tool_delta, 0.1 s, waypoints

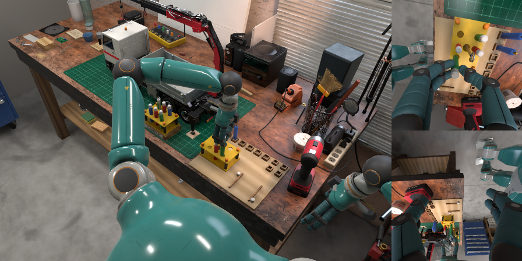R 341 746 478, -25 94 22, -67 0 -74, 110, tips 0 -64 146, 12 63 147, -12 63 147. L 101 774 772, -1 100 0, 59 1 81, 6, tips 0 12 146, 12 -12 146, -12 -11 147. Base. Camera 1735, 0 69 73, 100 0 0

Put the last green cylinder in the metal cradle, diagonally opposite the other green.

R500500501500500500499t500500500i500500500m500500500 L500503506500500500494t500495498i500503499m500505498 B500500500
